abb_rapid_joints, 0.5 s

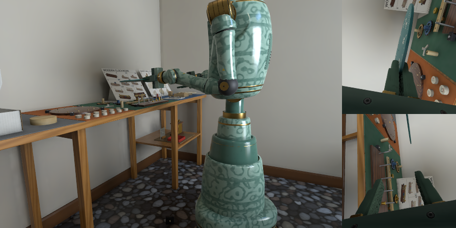R joints -25 15 -9 130 -144 23 -129, 383 -141 954, 87 46 -17, 16 7 99, 55. L joints -7 0 -13 117 16 -22 83, 493 117 977, 96 -28 -7, -7 3 -100, 3. Torso joints 378. Base. Camera -95 1233 983, 36 -92 -17, -93 -36 -2
T_ROB_R: MoveAbsJ [-25.4,14.7,-9.3,130.0,-144.1,23.4,-129.4], vmax, fine, tool0;
T_ROB_R: g_MoveTo 55.5;
T_ROB_L: MoveAbsJ [-6.9,0.4,-13.1,116.7,15.8,-22.5,82.9], vmax, fine, tool0;
T_ROB_L: g_MoveTo 3.4;
Set_torso [378.0];
Set_base [0.0,0.0,0.0];

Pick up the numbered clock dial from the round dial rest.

T_ROB_R: MoveAbsJ [-25.4,14.6,-9.3,130.0,-144.3,23.5,-129.4], vmax, fine, tool0;
T_ROB_L: MoveAbsJ [-7.0,0.5,-13.1,116.7,15.8,-22.2,82.9], vmax, fine, tool0;
T_ROB_L: g_MoveTo 0.0;
Set_base [-22.1,-99.7,-9.6];
